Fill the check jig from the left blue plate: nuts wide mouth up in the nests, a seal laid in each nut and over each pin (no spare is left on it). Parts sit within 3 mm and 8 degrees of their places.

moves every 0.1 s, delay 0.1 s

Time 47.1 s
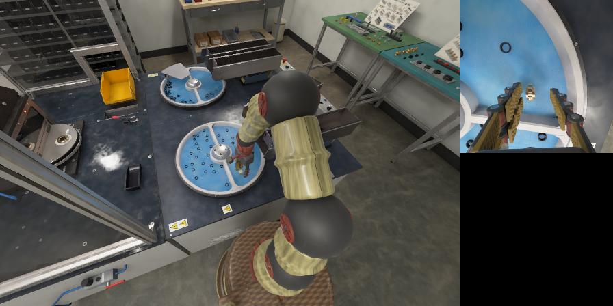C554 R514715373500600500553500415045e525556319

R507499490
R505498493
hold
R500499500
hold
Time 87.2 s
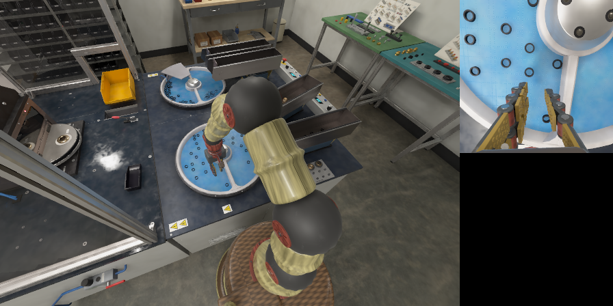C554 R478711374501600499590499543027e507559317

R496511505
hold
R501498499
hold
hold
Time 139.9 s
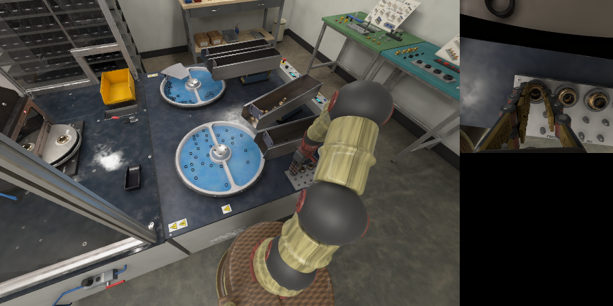C554 R588719378500600500587500550022e564564323

hold
hold
R494487496500500500505
R486477492
R471479484
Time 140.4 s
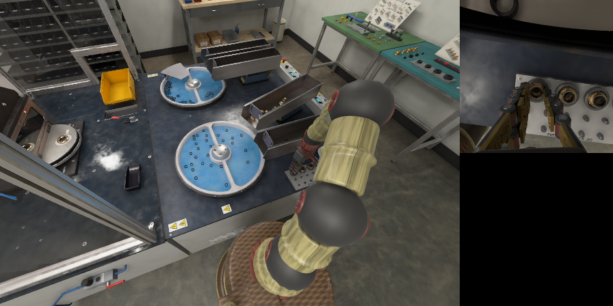C554 R587717377500600500587500550022e562562321

R458490475
R452496473
R452496474
R452497473
R452496473
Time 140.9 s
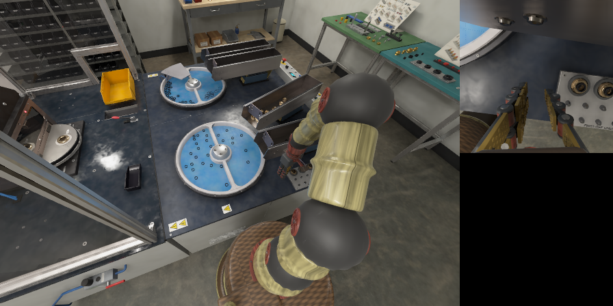C554 R566711366501600500587499550027e550553312

R451496475
R450496479500499501500
R448495487
R448494498
R451494514
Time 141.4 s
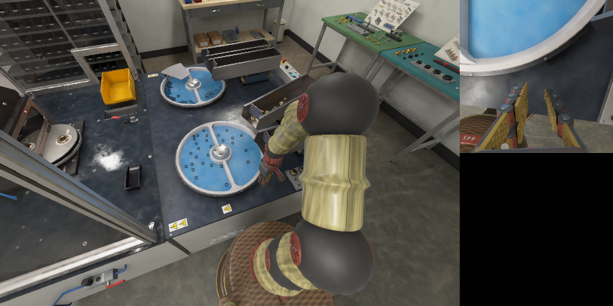C554 R539710356501600501586499551027e537549305

R457494528
R466495540
R474495547
R480494551
R485494552500499501500
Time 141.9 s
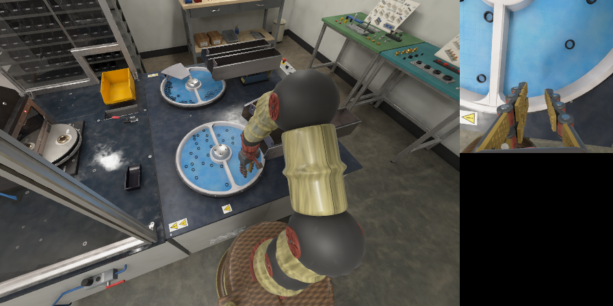C554 R518707371501600500586499551027e527552312

R486495552
R486495552
R486495552
R486495552
R486495552
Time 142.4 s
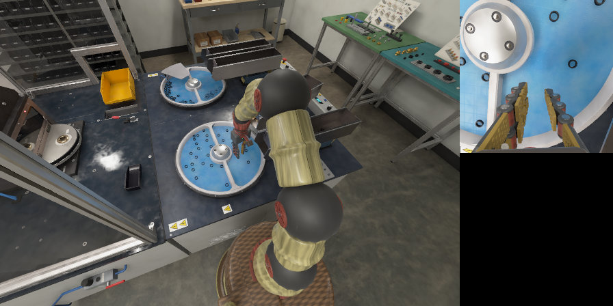C554 R509705400500600499586500552027e523561328

R486496551
R487503548
R488512543
R493520526
R497523510
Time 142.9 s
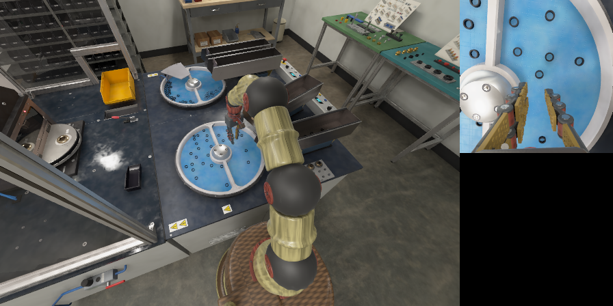C554 R502707427500600498586501551027e519576344

R500514500
hold
hold
hold
hold
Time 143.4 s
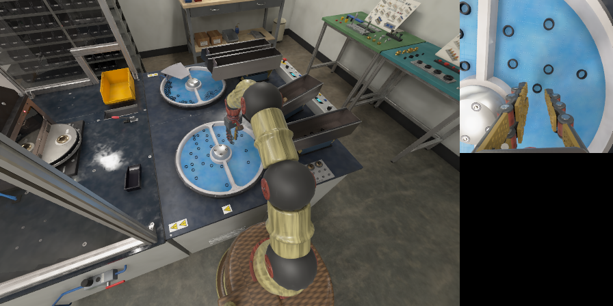C554 R501713429500600500586500552027e519580347

hold
R501499499
hold
hold
hold
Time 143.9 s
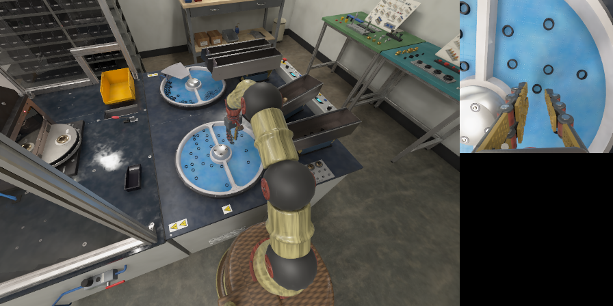C554 R501714429500600500586500552027e519581347

R501507500
R502515500
R502517499
R501513499
R500506499
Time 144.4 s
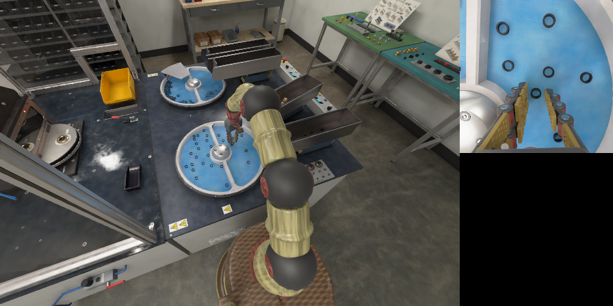C554 R502720429500600499586500552027e519584348

hold
hold
R501499499500500500490
R501499499500500500490
R501499499500500500490
hold
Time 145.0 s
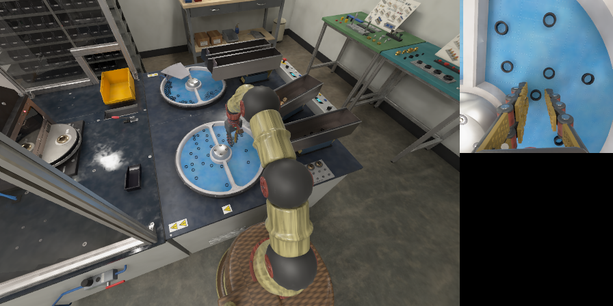C554 R502721430500600500586500552025e519585349

R500499499500500500490
hold
hold
hold
R501496499
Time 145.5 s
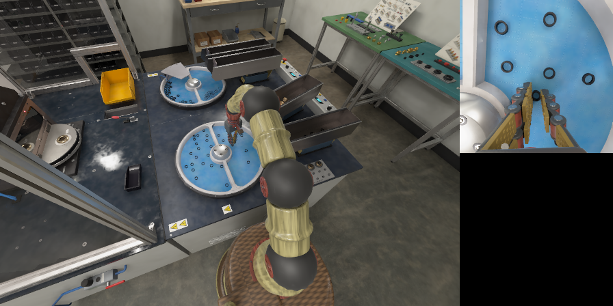C554 R502721430500600500586500552013e518585349

R501487499500500500497
R501477499500500500509
R500473499
R500477499
R500487499500500500500
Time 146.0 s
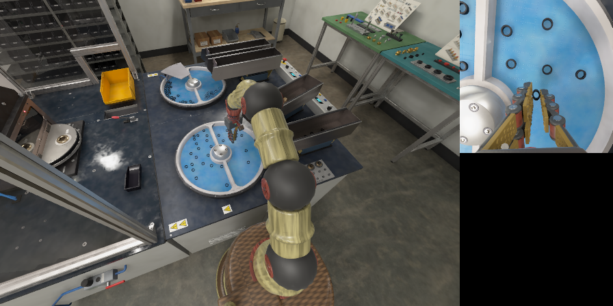C554 R502713429500600500586500552012e519581347

hold
R501499499
hold
hold
hold
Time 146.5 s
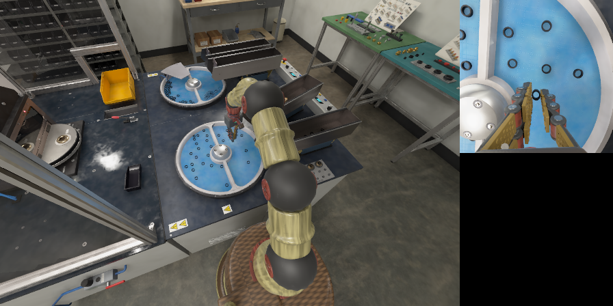C554 R502711430500600500586500552013e519579346

hold
R500499499
R503498491
R508496478500499500500
R513494464500498500500
R517492453500498500500
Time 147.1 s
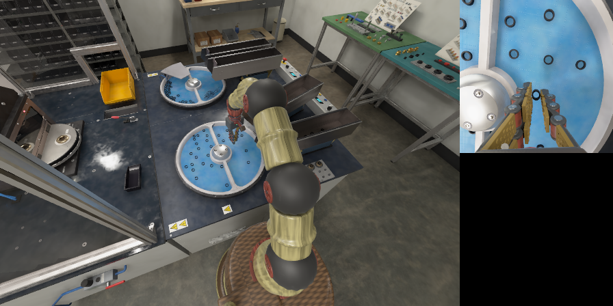C554 R504710423500600500585500553013e520576343

R519492448500498500500
R519493448500498500500
R518494448499498500500
R518494448499498500500
R518493449499498500500
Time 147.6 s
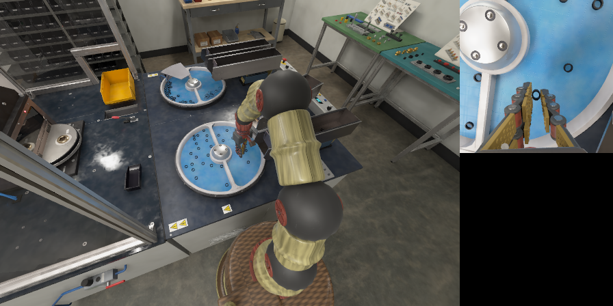C554 R513707396500600501583500556013e525561327

R519493448499498500500
R522493449499498499500
R525493451499498499500
R531495456499497500500
R538496462499497500500
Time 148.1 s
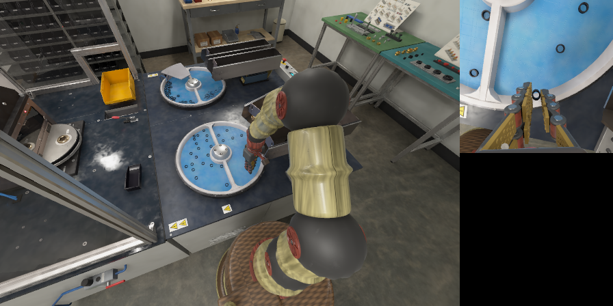C554 R525704369500600501581499559013e531550310

R545497471
R551499482499497499500
R554500493499497499500
R555501503499497499500
R554502511499498499500
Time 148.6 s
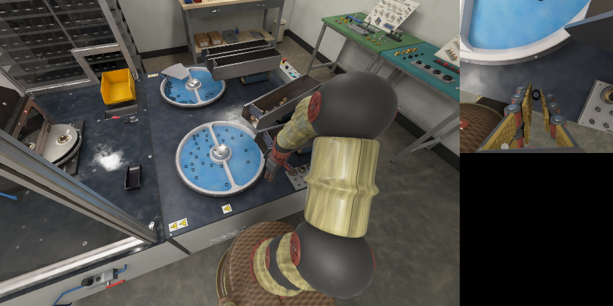C554 R551704359499600501577500563013e541547302

R554503515499498499500
R553503516500498498500
R553502516500498498500
R553502516500498499500
R553502517500498499500
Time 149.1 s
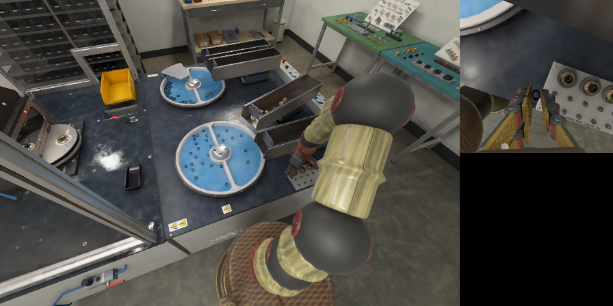C554 R579706366499600500575501566013e555552309

R553503517500498498500
R553503517501498498500
R553502517501498499500
R553502516500497499500
R553502517
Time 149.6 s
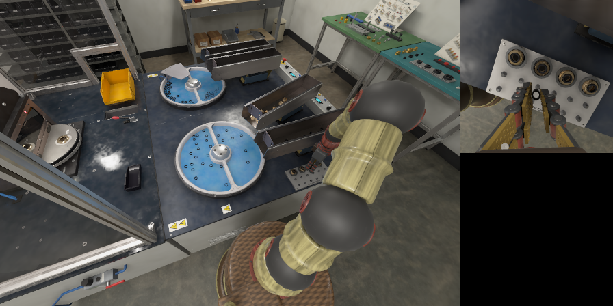C554 R608709375499600500572501569013e570560316

R553503517501498498500
R548508515501498499500
R539517511
R526522508
R511522503501499498500
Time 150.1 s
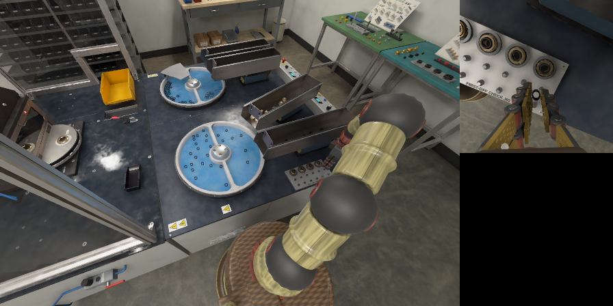C554 R632715382498600499570501572013e584572322

R501515500
hold
hold
hold
R501499500
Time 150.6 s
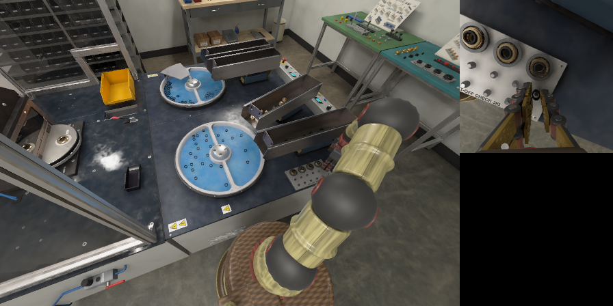C554 R634721383500600500569500572013e587576325

R500500500
R500502499
R499505499
R499507499
R500507499500500500509
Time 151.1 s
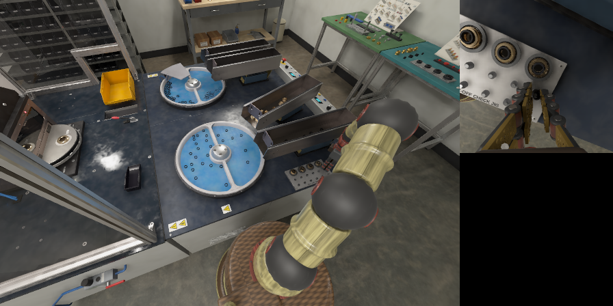C554 R634722383500600500569500572013e588577326

hold
hold
hold
hold
R499505499
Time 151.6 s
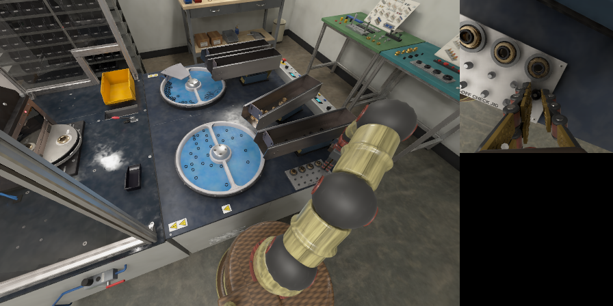C554 R635722384500600500569500572019e589578327

hold
hold
hold
hold
hold
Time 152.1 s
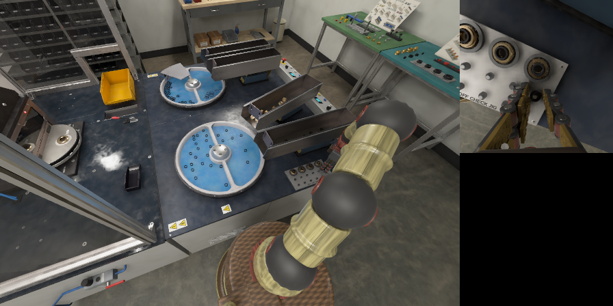C554 R634724383500600500569500572021e588579326

R498484499
R494470497500500500505
R479469493500501500500
R462478487500502500500
R452488484500502500500
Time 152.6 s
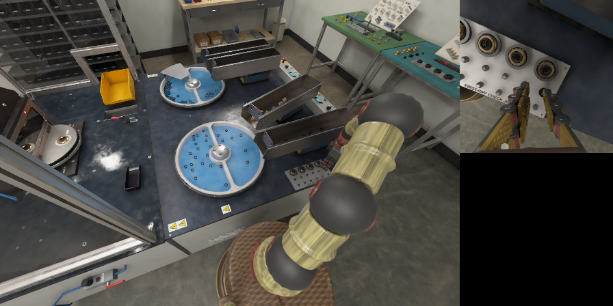C554 R627714381500600500570500571021e583571322

R449494483500502500500
R449497483499502501500
R449497483499502501500
R449497483500502501500
R448497482500502501500
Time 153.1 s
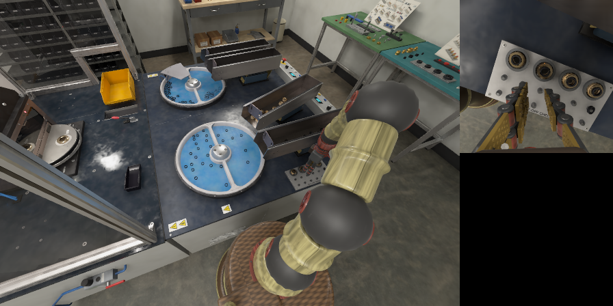C554 R600712373501600500573499569026e569561317

R448496482500502501500
R448497482500502501500
R449497483500502501500
R449497484500502501500
R448497484
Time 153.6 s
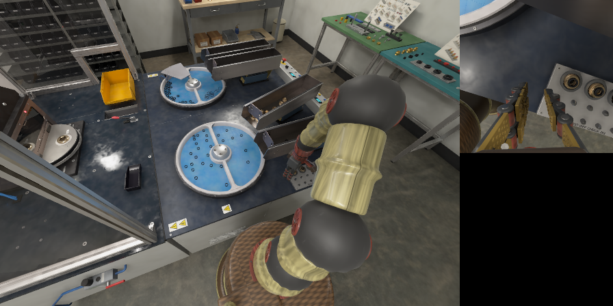C554 R572711364501600500576499565026e555554311

R448497484500502501500
R448497485
R447497489499502501500
R446497493499503501500
R446498497500503502500
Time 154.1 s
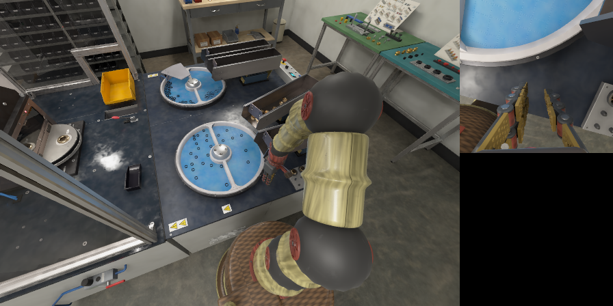C554 R544710358502600500578499562026e541550306

R447498503500502502500
R447498507500502502500
R448499512500502502500
R449500516500502501500
R450500520500502501500
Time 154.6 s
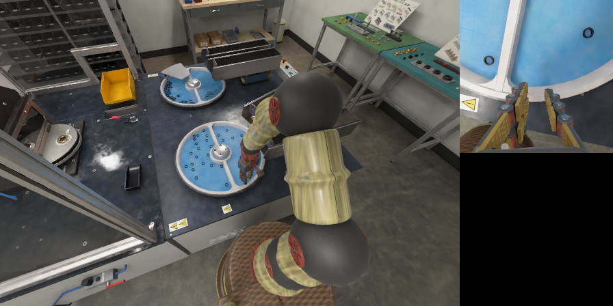C554 R515710361501600500581499559026e527550308

R451499524500502502500
R452499526500502502500
R453500527500502502500
R454500527501502501500
R454500528501502501500
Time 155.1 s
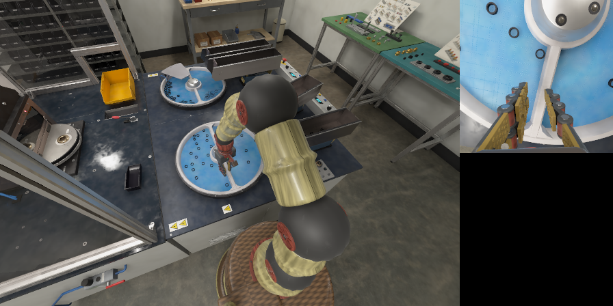C554 R489710374501600499583500556026e514556315

R454500528500502501500
R454500528500502501500
R454500527501502502500
R457501525501502502500
R470508518
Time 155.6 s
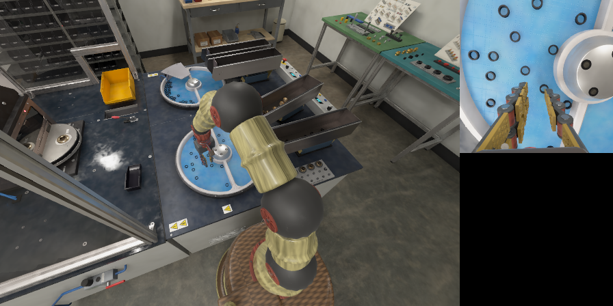C554 R464711389501600499585500553026e501565324

R485515509
R496511503
R500502501
hold
hold
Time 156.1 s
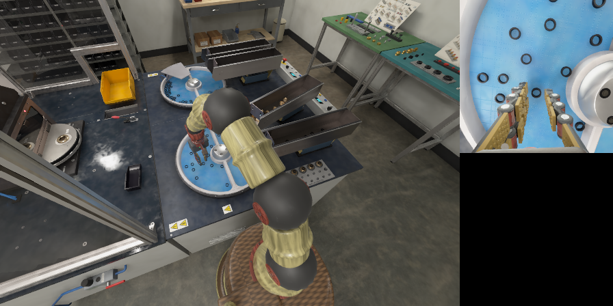C554 R457716392500600500585500552026e496572329

hold
hold
R502504498
R503509496
R503511497
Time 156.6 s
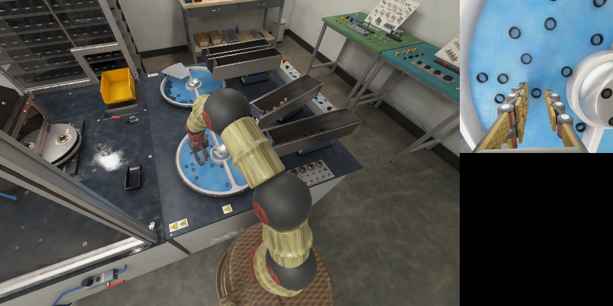C554 R457718392500600500585500552026e496572329

R502508499
R501503499
R501499499
R501499499500500500490
R501499499500500500490
R501499499500500500490
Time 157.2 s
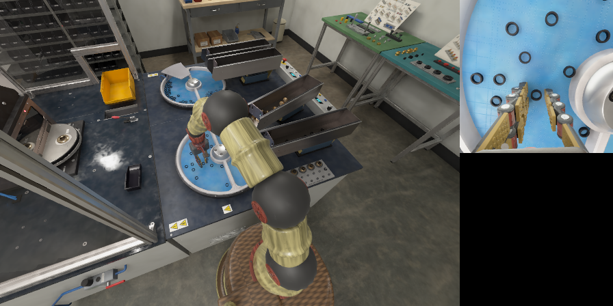C554 R457721392500600500585500552026e495574330

hold
R502499500500500500492
hold
hold
R501499499500501500494
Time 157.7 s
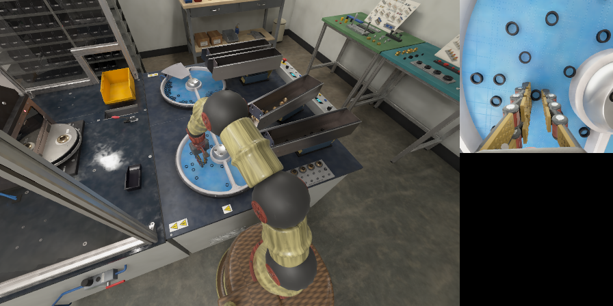C554 R458721392500600500585500552017e495575330

hold
hold
R501491499500500500494
R502479499
R505472497500499500505
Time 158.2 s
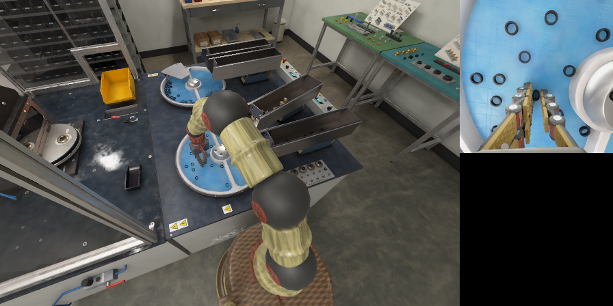C554 R458720391500600500586500551010e495574330

R511476493
R511484493500500500500
R507492496
hold
R500499500500500500497
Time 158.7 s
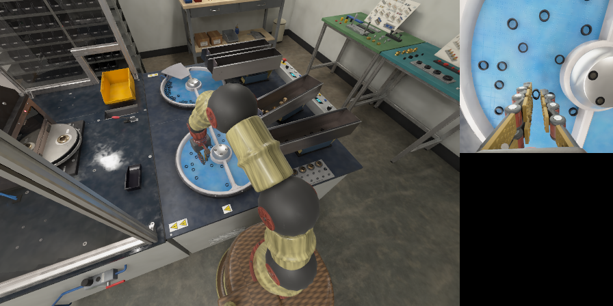C554 R461711390500600500586500552015e499567325

hold
hold
hold
hold
hold
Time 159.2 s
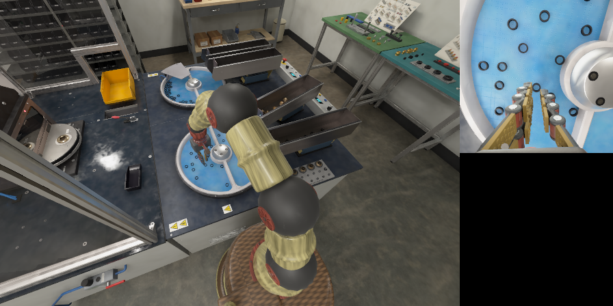C554 R461711390500600500586500552012e499567325

hold
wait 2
R490498494500500500515
R478499487
R468500482
R465503481
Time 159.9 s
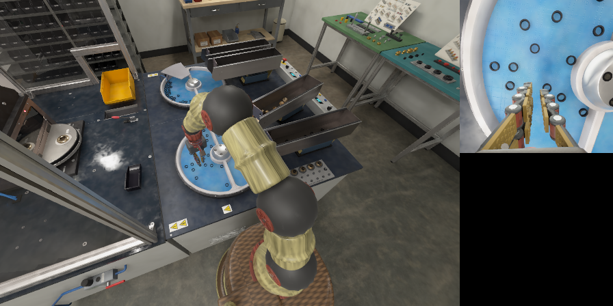C554 R454711386500600500586500552012e496567324

R475509486
R489514493
R498510498
hold
hold
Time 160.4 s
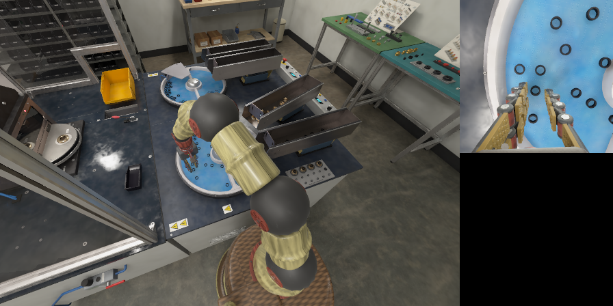C554 R445716381500600500586500552027e489571323

hold
hold
hold
R501504499
R501509498
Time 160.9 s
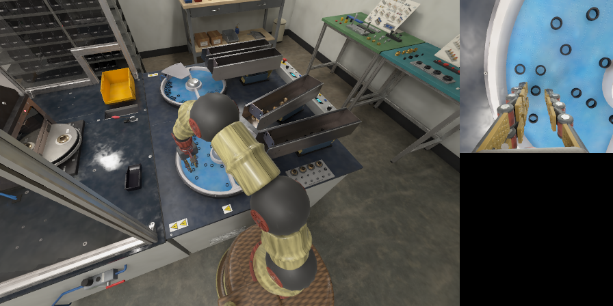C554 R445716382500600500586500552027e489571323

R501510498
R501507499
R501503500
R501500500
hold
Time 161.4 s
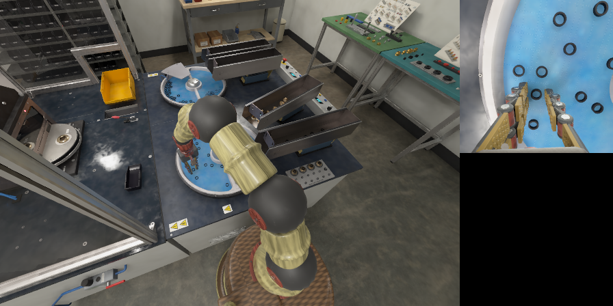C554 R444721381500600500586500552027e488574324

R501499499500500500485
hold
hold
hold
hold
hold
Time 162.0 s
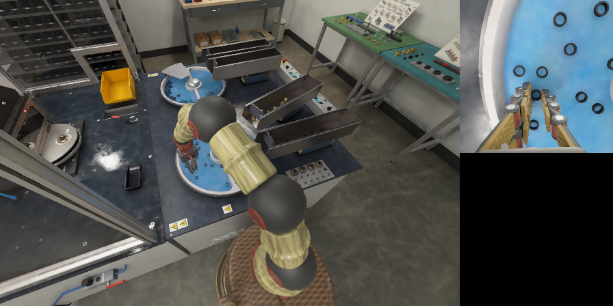C554 R444721381500600500585500552014e488574325

R502496499
R502485499
R504474499
R509473497
R513480494
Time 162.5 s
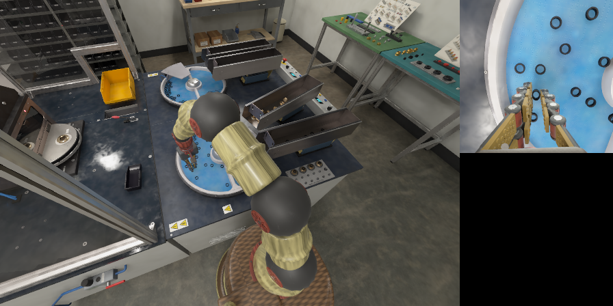C554 R445714381500600500586500552013e490570322

R509489495
hold
R501499500
hold
hold
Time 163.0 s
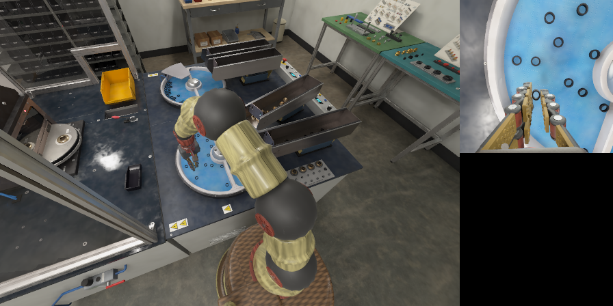C554 R448711380500600500586500552013e493566320

hold
R502497498
R503497499
hold
hold
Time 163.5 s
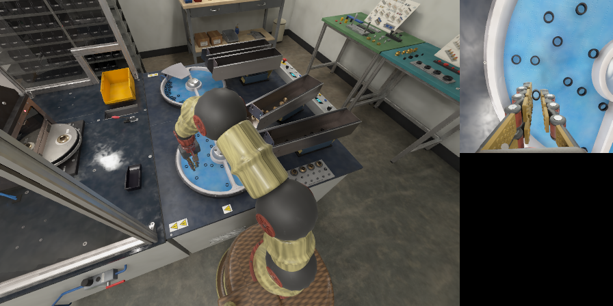C554 R449710380500600500585500552013e493566320

R501498499
hold
R507498497
R521498492
R535498487500499501500
R546497484500498501500
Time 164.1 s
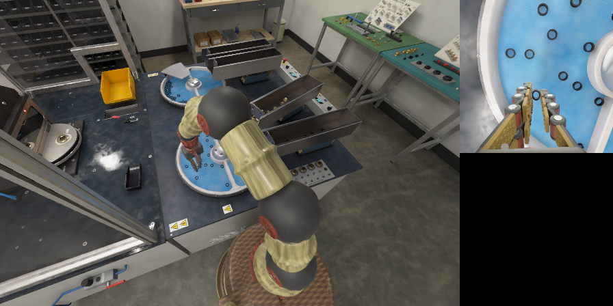C554 R455710377500600500585500552013e495564319

R551497482500498500500
R552497481
R551498481500498499500
R551498481500498499500
R552498481500498499500
